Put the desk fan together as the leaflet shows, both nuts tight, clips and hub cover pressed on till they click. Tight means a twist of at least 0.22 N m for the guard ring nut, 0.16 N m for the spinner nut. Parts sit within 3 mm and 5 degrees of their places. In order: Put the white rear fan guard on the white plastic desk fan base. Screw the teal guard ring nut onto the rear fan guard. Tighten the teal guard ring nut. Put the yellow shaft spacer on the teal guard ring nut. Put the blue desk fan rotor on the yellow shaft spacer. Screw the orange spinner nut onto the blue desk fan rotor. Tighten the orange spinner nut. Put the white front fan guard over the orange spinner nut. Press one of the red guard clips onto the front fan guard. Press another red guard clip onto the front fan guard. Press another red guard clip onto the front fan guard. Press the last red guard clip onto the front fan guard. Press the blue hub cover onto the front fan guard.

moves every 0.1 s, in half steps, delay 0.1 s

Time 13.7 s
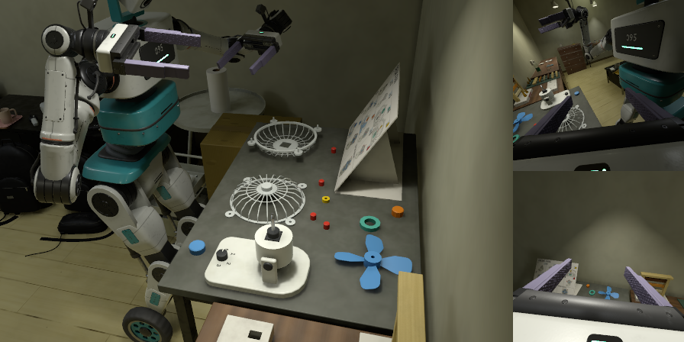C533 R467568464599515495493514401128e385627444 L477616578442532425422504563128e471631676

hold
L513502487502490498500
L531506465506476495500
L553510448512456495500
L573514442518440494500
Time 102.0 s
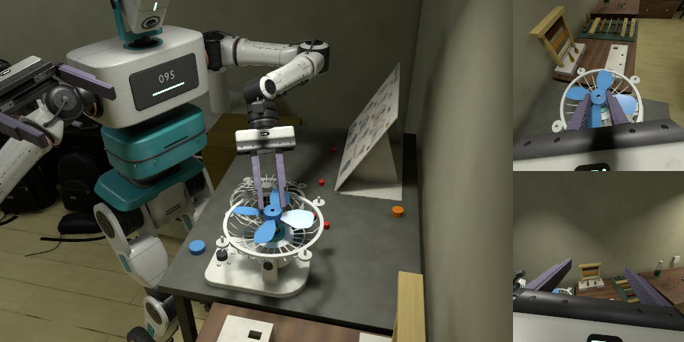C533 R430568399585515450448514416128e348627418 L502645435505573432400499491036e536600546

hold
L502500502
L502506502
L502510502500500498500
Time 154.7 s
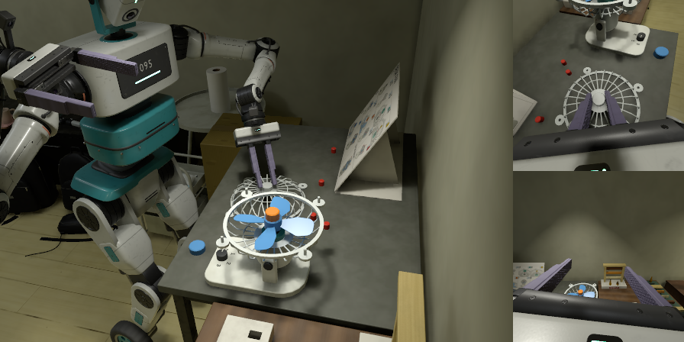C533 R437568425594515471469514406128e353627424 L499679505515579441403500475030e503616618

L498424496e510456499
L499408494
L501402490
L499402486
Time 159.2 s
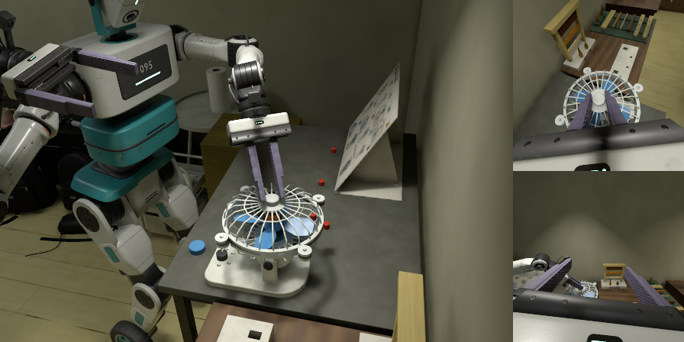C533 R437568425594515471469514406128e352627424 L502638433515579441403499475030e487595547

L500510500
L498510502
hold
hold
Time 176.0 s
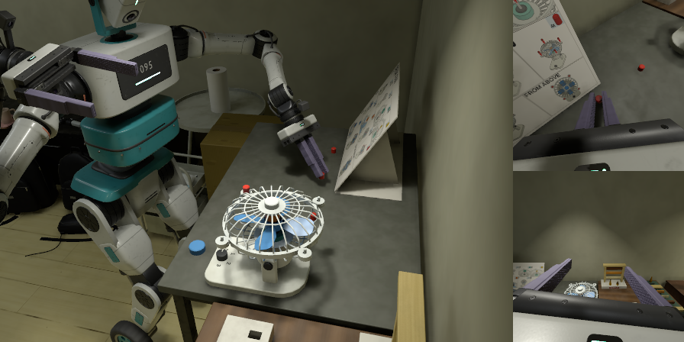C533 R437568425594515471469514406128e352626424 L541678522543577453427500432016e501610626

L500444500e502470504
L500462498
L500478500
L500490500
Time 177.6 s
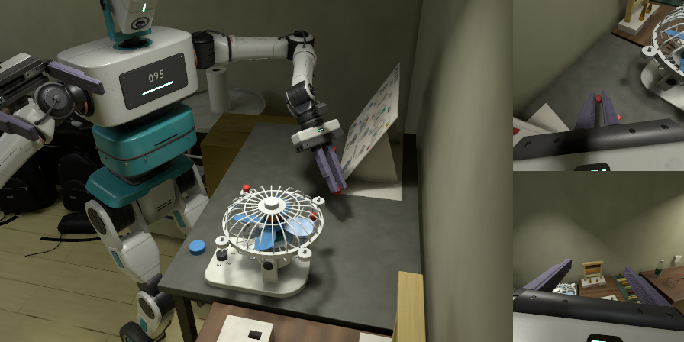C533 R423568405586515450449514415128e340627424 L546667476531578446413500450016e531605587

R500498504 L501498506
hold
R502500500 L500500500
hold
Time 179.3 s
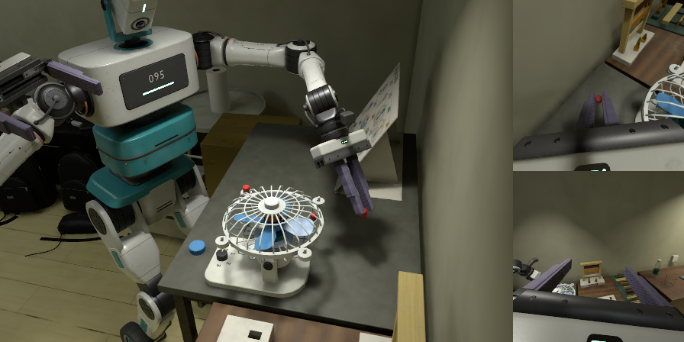C533 R423568406585515450448514415128e339626424 L551652433531578445413500451016e525600545

L442466421
L435470430
L434474442
L439480456
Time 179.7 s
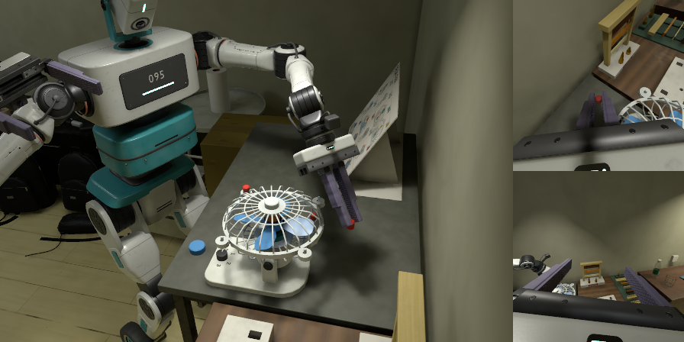C533 R423568406585515450448514415128e339626424 L539646419531578445413500451016e515597530

L449484469
L464490481
L479494490
L491498495
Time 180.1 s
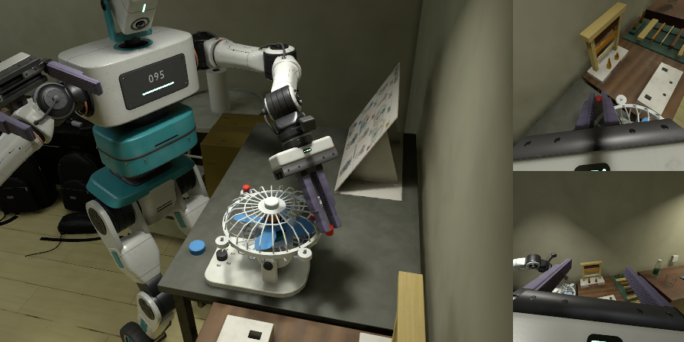C533 R423568406586515450448514415128e339626424 L529643413531578445413500451016e511595525

hold
hold
hold
hold
L481502490
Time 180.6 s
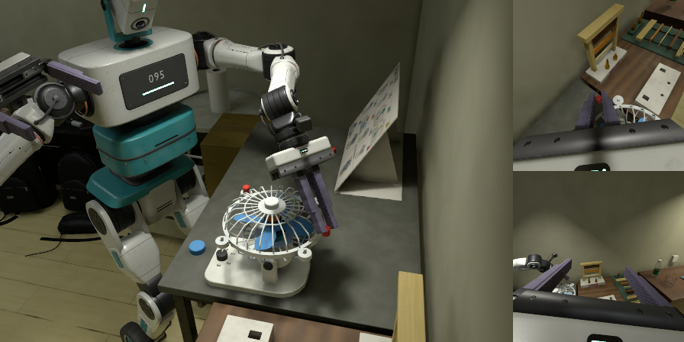C533 R423568406586515450449514415128e339626424 L529643413531578445413500451016e511595525

L460506480
L451508475500500498500
L455506474
L470508483
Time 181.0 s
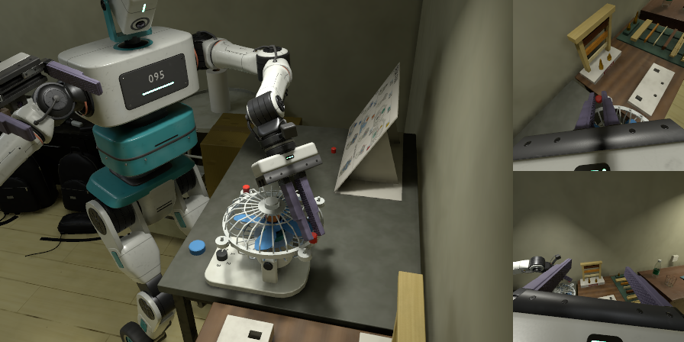C533 R423568406586515450448514415128e339626424 L519644408531577445413500451016e506595520

L485510491
L496510496
L498508498
L500510500
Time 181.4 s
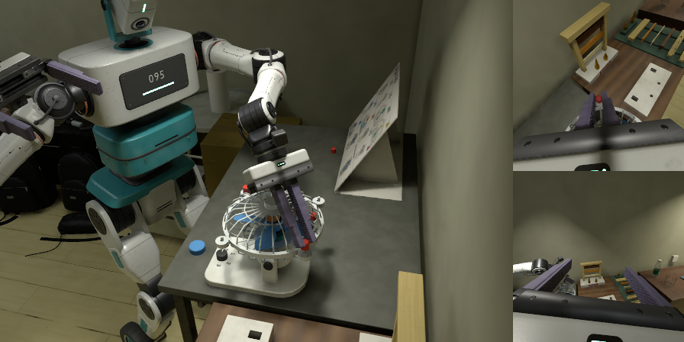C533 R423568406586515450449514415128e339626424 L518646406531577445413500451016e504596518

L500512500
L500514500
L498510500
hold
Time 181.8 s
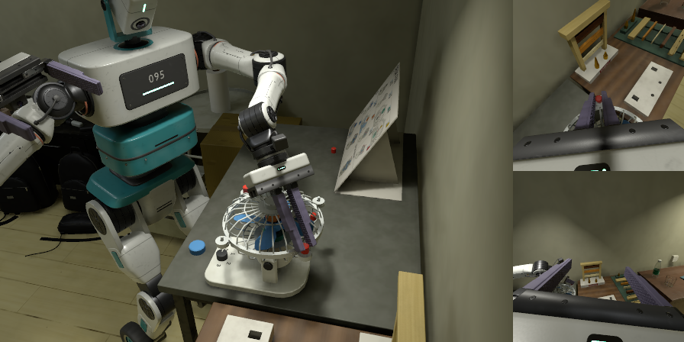C533 R423568406586515450449514415128e339626424 L518648406531577445413500451016e504597518

hold
L500502500
L500506500
L500510500
L498514500
L498520500
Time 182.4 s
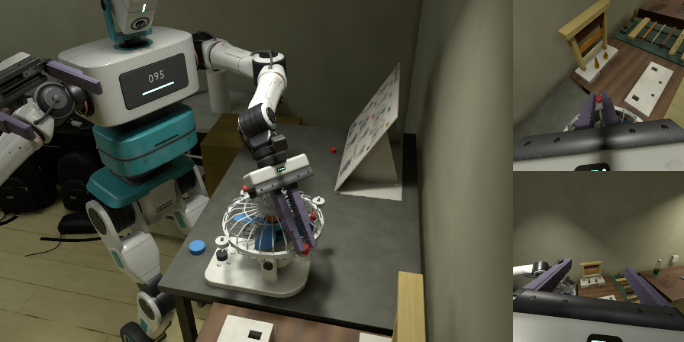C533 R423567406586515450449514415128e340626424 L518648406532577444413500451016e505598519

L498524500
L500528500
L500532502
L498536502
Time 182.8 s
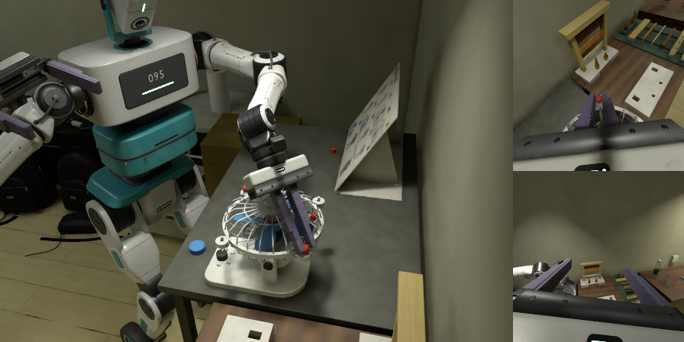C533 R422567406586515450449514415128e340626424 L518649406532576443413500451016e505598519

L498540500
L502504498502500502500
L500500500
L500500500502500502500
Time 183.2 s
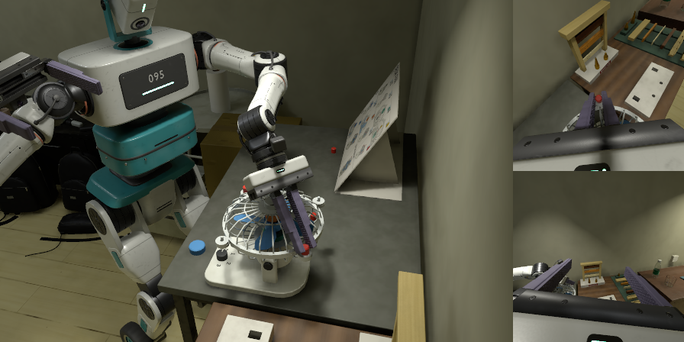C533 R423568406586515450449514415128e339627424 L518649406532576444413500451016e505598519

hold
hold
hold
L498500500502500502520
hold
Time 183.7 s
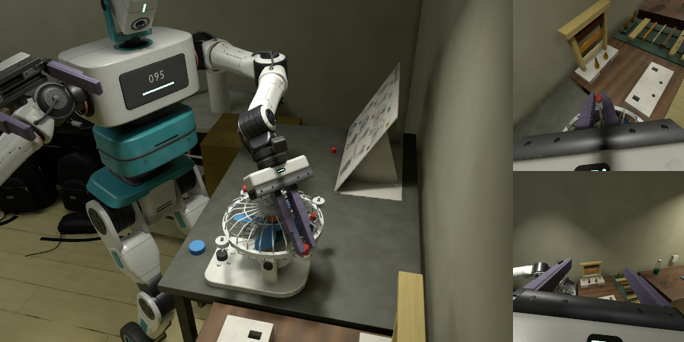C533 R423568406586515450449514415128e339626424 L518649406531577444413500451016e505598519

hold
L498500502
hold
hold
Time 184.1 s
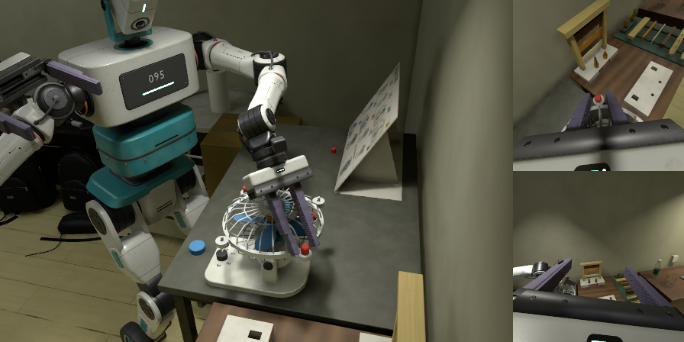C533 R423568406586515450449514415128e339626424 L517649407531577444413500451036e505598519

hold
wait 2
L502476500
L502448504
L502426522
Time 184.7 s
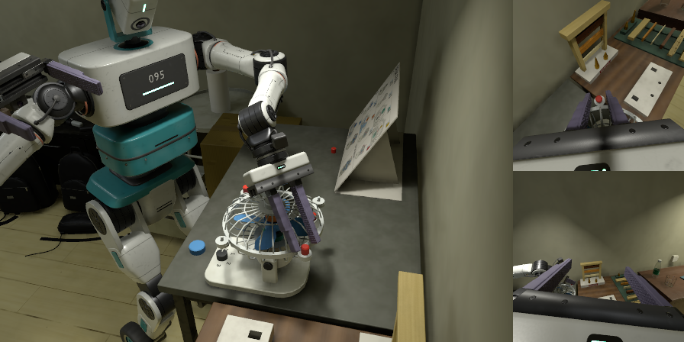C533 R423568406586515450449514415128e339626424 L518644407531577444413500451036e505595519

L504420544
L509436569502502500500
L511460591
L514480603502500502500
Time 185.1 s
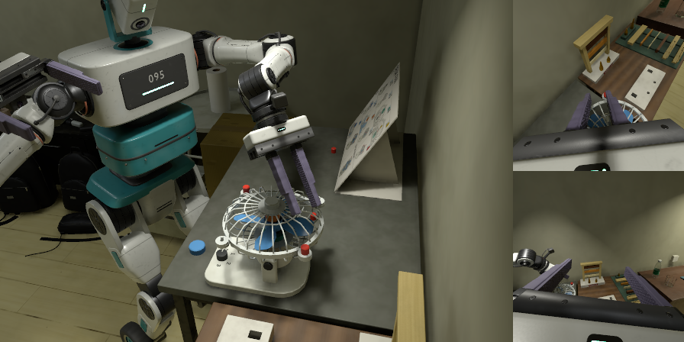C533 R423568406586515451449514415128e340626424 L520629424531577444412500452036e515588531

L515496605502500502500
L513512605
L513522605
L514530603502502502500
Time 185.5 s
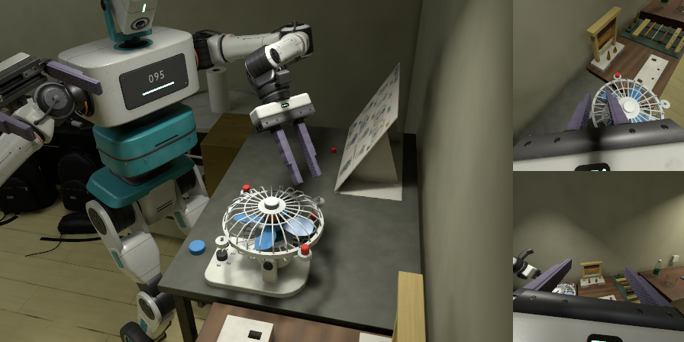C533 R423568406586515451449514415128e340626424 L522631444531577444412500452036e526589552

L514538601
L512548597
L511558593504500502500e513520589
L511564587
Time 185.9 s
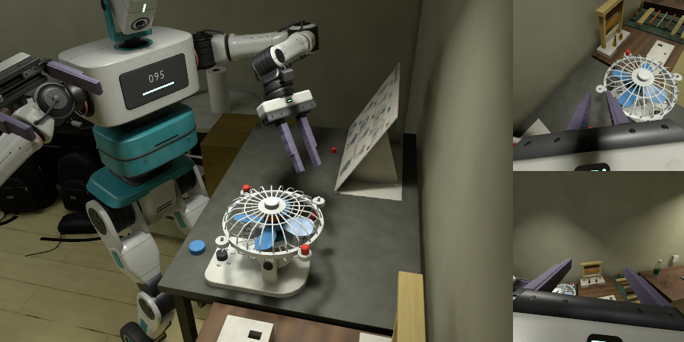C533 R423568406586515451449514415128e339626424 L525640465530578445412500453036e531594573

L510570581
L509580573
L508586563
L505592550
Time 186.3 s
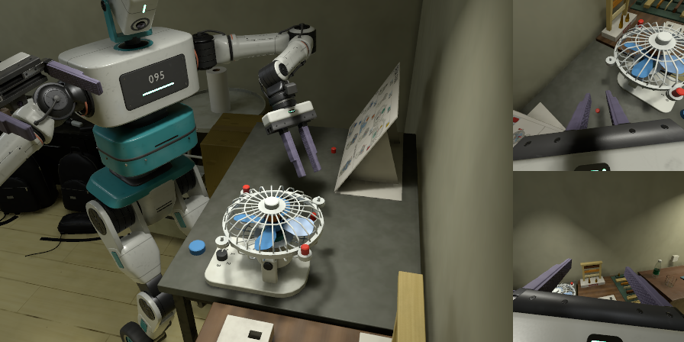C533 R423568406586515451449514415128e339626424 L527657482530578445412500452036e531602590

L504592538
L502582524e494528523
L501566512e497520508
L501546506
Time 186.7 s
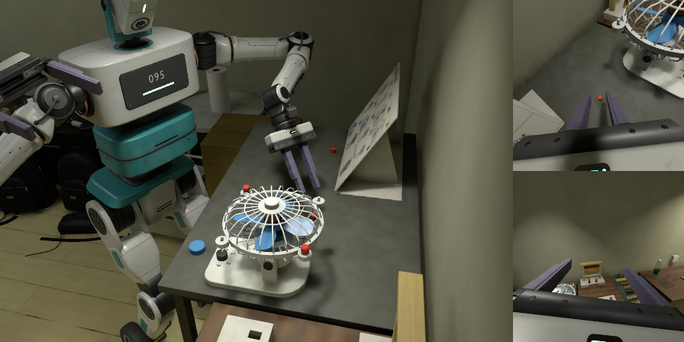C533 R423568406586515450449514415128e340626424 L528676488530579446412500452036e529608595

L500528502
L500512500
hold
L500500500
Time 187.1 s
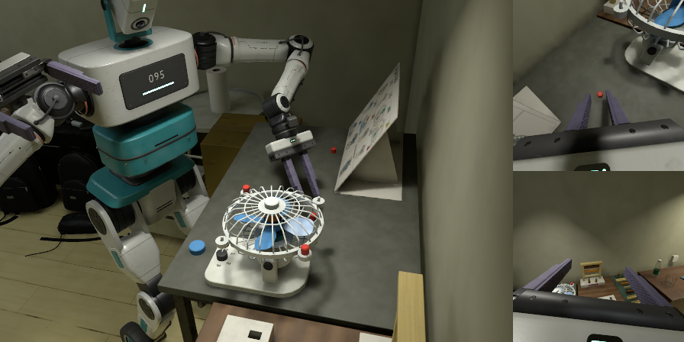C533 R423568406586515450449514415128e340626424 L528679488530579446412500452036e529610595

hold
L500500500500502500500
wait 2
L505516489
L508534479
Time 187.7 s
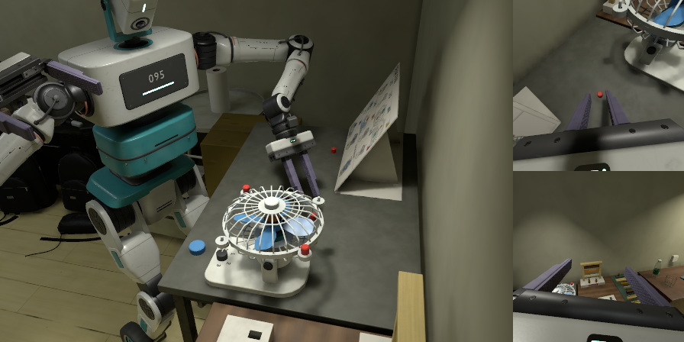C533 R423568406586515450449514415128e340626424 L528680487529578445412500453036e529611594

L510544477500498502500
L510540479
L506530483
L505520489
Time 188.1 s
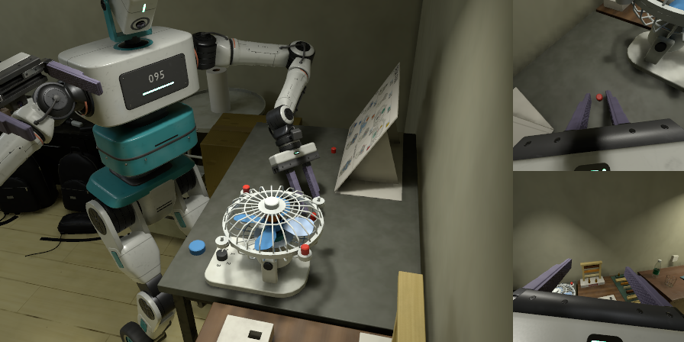C533 R423568406586515450448514415128e339626424 L530688483529579446412500452036e529615589

hold
hold
hold
L500500500500500500464
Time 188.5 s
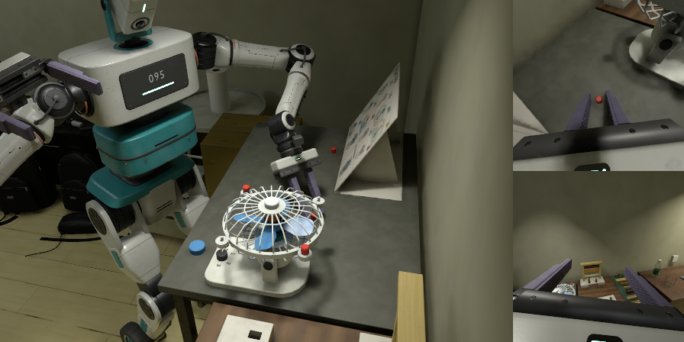C533 R423568406586515450449514415128e340626424 L530689482529579446412500452036e529616588

L500500500500502498500
hold
L500500502500500500500
hold
L500500500
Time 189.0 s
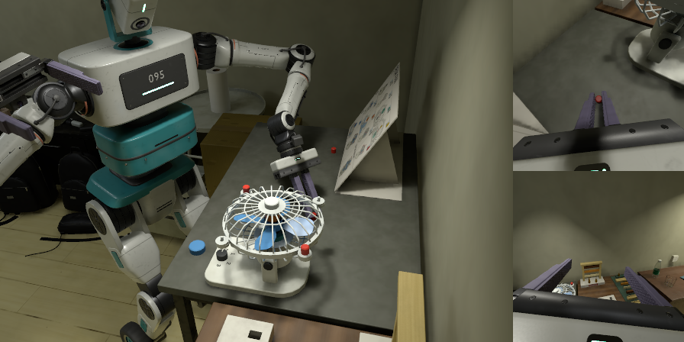C533 R423568406586515450449514415128e340626424 L530689482529579445412500453015e529616588

hold
hold
L500476500e502486500
L500450500e504472504
L500424498500496500500e506462501
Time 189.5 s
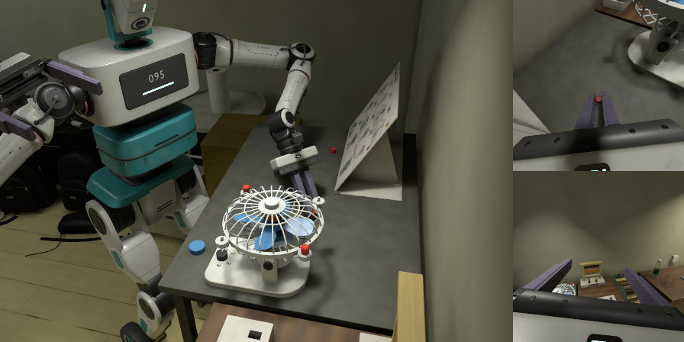C533 R423568406586515450449514415128e340626424 L530684482529578445412500453015e530613589

L499406494500490500500e505464491
L501398488500482500500e508460477
L502400482500472500500
L503404474500460500500
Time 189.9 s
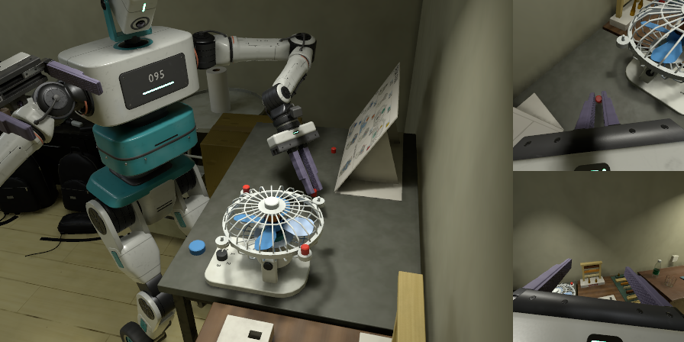C533 R423568406585515450448514415128e339626424 L531663479536578449419500441015e531604584

L503410466502448500500
L502426462502436500500
L500442460500430500500e474460362
L500462460500430500500e460470365
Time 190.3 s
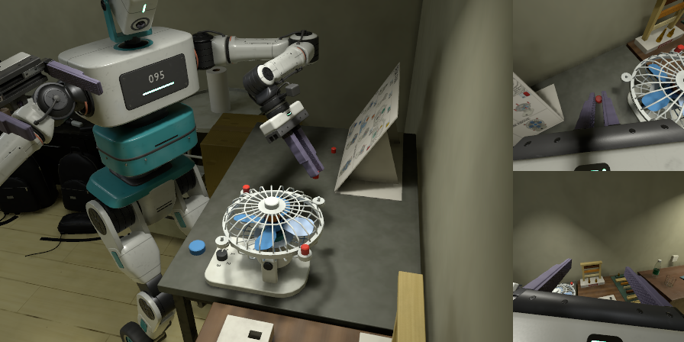C533 R423568406585515450448514416128e339626424 L531645470556579475459500409015e529596557

L498476464500434498500e452472380
L495490470500444498500e450464404
L496494476500456498500e453458428
L498498482498472500500e468472457
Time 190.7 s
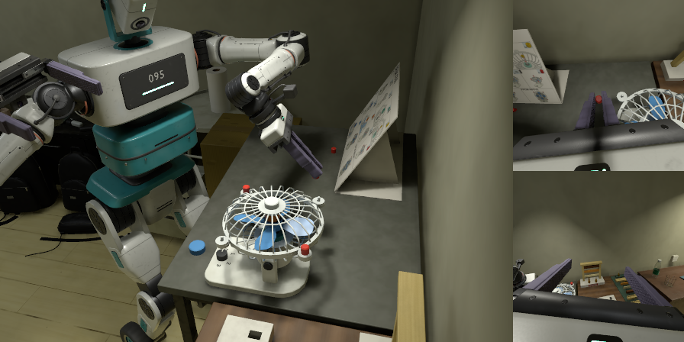C533 R423568406585515450448514415128e340626424 L530643464562578499497501400015e518589535

L499500490498484500500e479484474
L500502496500492500500
L500500498500498500500
L500500500
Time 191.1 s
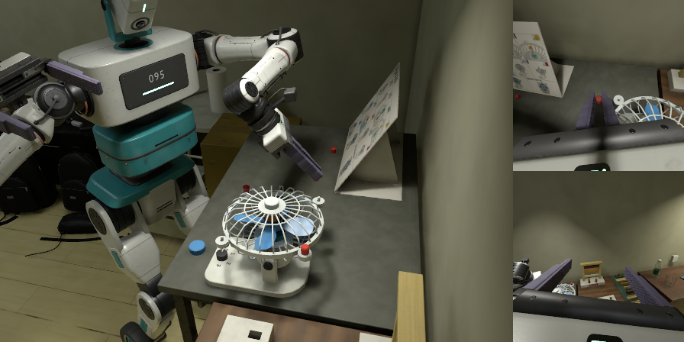C533 R423568406586515450448514415128e340626424 L530643463562578502503500400015e515587532

hold
hold
L502504478
L502506456
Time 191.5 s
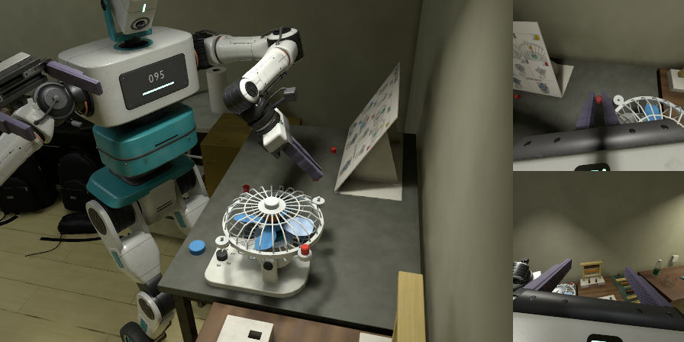C533 R423568406586515450449514415128e340626424 L530643460562579502503500400015e515587531

L501506446
L501506450
L503508466
L502510482
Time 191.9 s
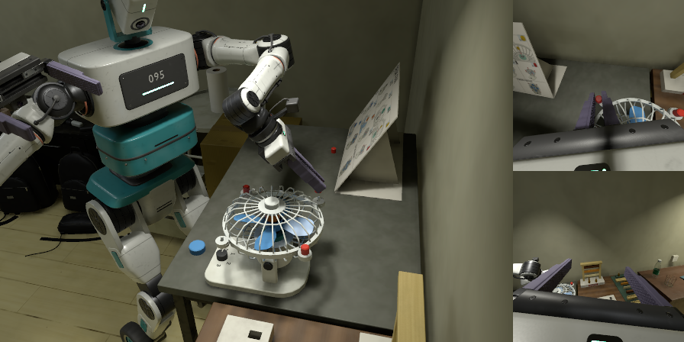C533 R423568406585515450448514415128e339626424 L531645451562579502503501400015e508589523

L501508492
L500508496
L500510500
L500512500
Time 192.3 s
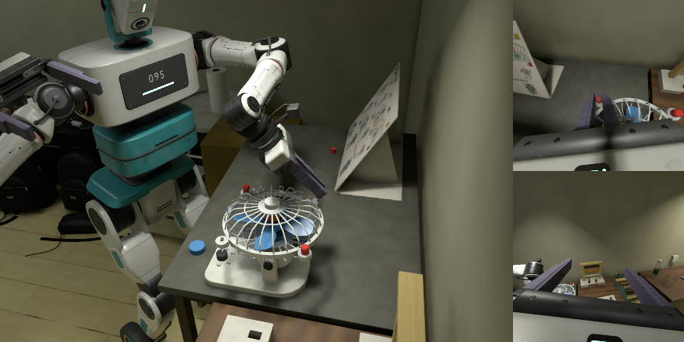C533 R423568406586515450449514415128e340626424 L531646450562578501502500400015e507590522

L500512500
L500508500
L500504502
hold
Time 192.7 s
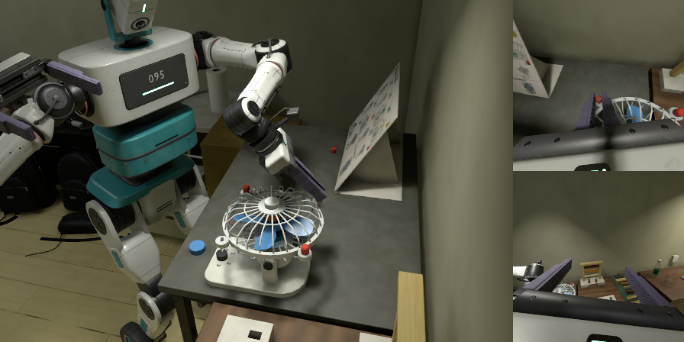C533 R423568406586515450449514415128e340626424 L531648450562578501502500400015e507591522

hold
L500502500
L500506500
L500510500
L500514500
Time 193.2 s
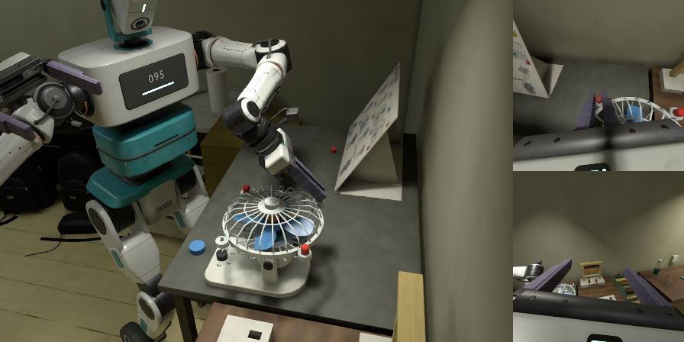C533 R423568406586515450449514415128e340626424 L531648450562578501502500400015e507591522

L500518500
L500524500
L500528500
L500532500
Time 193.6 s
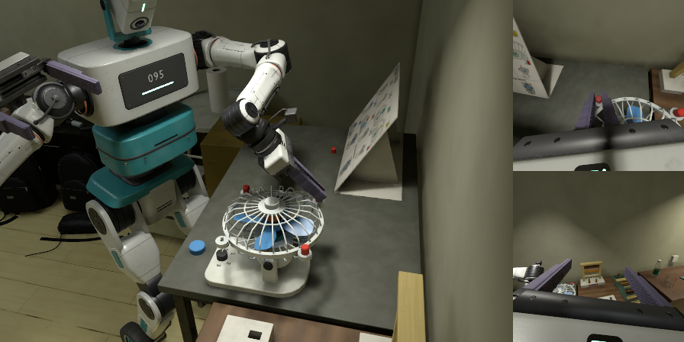C533 R422567406586515450449514415128e340626424 L531649450564577501503499400015e507591522

L500536502
L502502500500500502500
L502500500502500504500
hold
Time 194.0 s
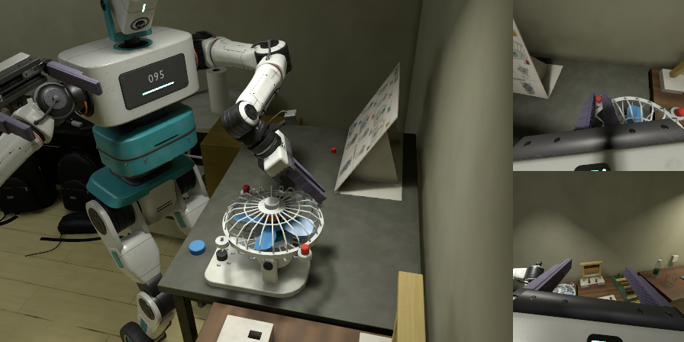C533 R423568405586515450449514415128e340627424 L531649450563578502502500400015e507591521

hold
hold
hold
L500498502500500502520
hold
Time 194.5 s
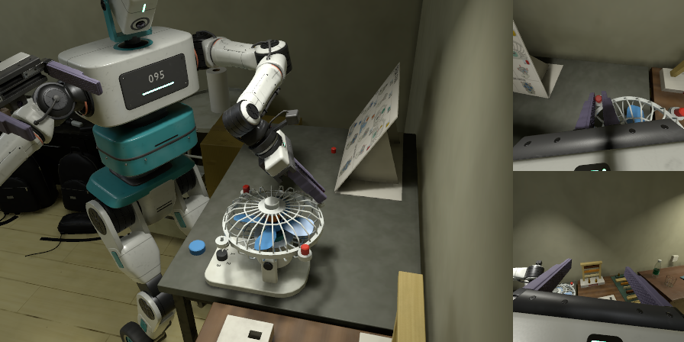C533 R423568406586515450449514415128e339626424 L531649450562578502502500400015e507592522

hold
hold
hold
hold
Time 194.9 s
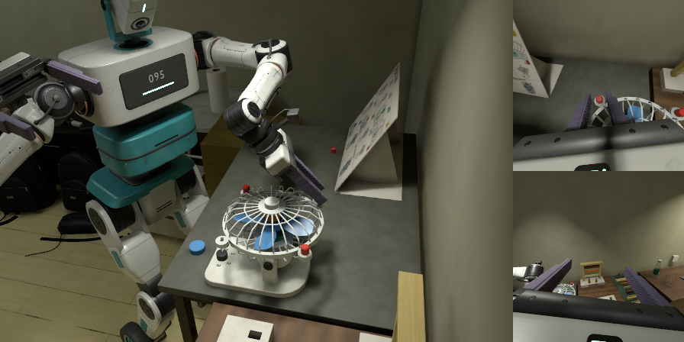C533 R423568406586515450449514415128e340626424 L531649450562578502502500400035e507591522

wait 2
L500476500
L501450506
L505438534500494500500
L513446567500488500500e530458543
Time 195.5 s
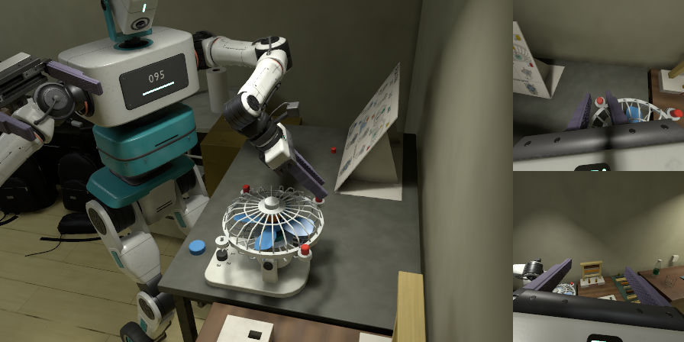C533 R423568406586515450449514415128e340626424 L531640453562578503504500400035e509587524

L521474590500484502500e538450559
L522502604500480502500e537446571
L521520608500480502500e537462573
L521528610502480502500e533472571
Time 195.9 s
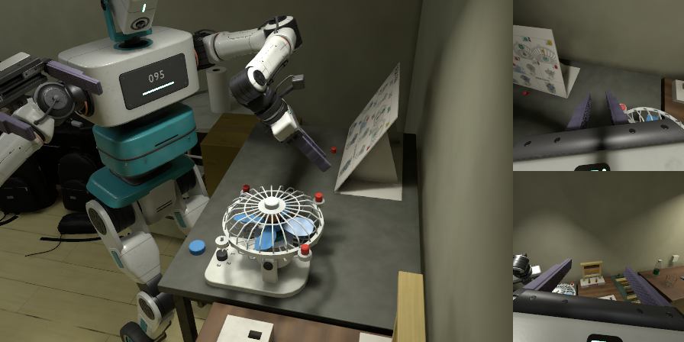C533 R423568406586515451449514415128e340626424 L535638472561579509515500401035e517577539

L521534608502480502500e529480569
L521538606500480502500e529494569
L521540604500480502500
L520540602500480502500
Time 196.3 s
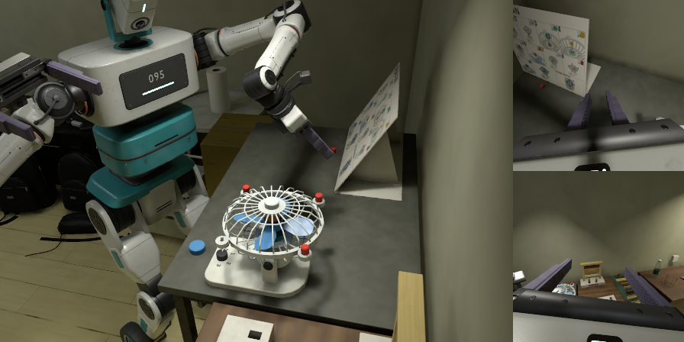C533 R423568406586515451449514415128e340626424 L540646498558579518531499405035e524575555

L520542602502480502500
L518544601502480502500
L518544601500482502500
L520544600500482500500
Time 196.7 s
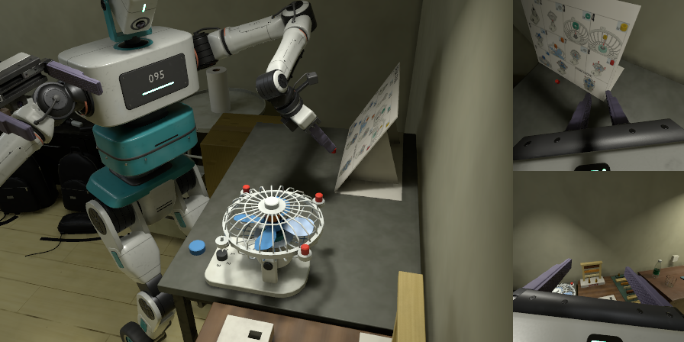C533 R423568406586515451449514415128e340626424 L544654517555580525542500409035e529580571

L518546601500482500500e508524576
L518548599500482502500
L518548597500482502500
L518548599502482502500
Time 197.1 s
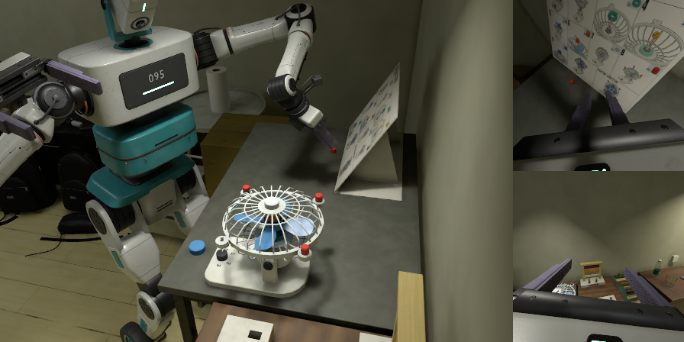C533 R423568406586515451449514415128e340627424 L548665539550580532554500416035e530586589

L520546597502482500500
L517546591500484500500
L514540577500486500500
L510532561500488500500
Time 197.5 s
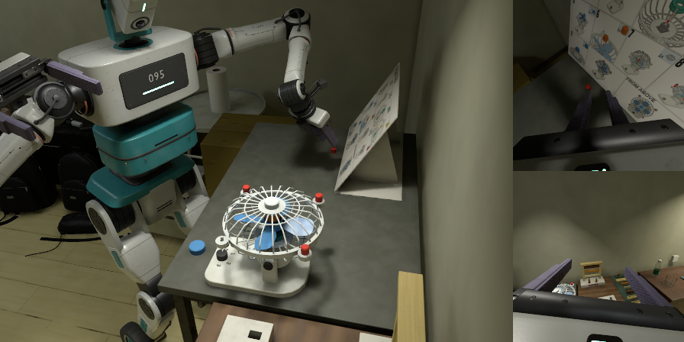C533 R423568406586515451449514415128e340627424 L552676562545581539565500424035e526593605

L508522541500492500500e487522535
L507512525500496500500e490520525
L503504512
hold
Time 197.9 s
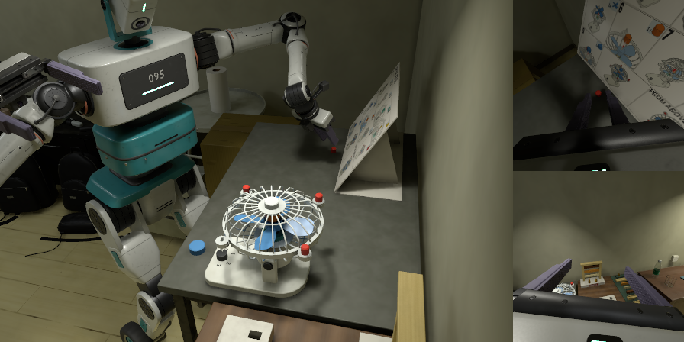C533 R423568406586515450449514415128e340626424 L553679568543581540568500427035e524596610

hold
L500500500
L500504502
L507518507
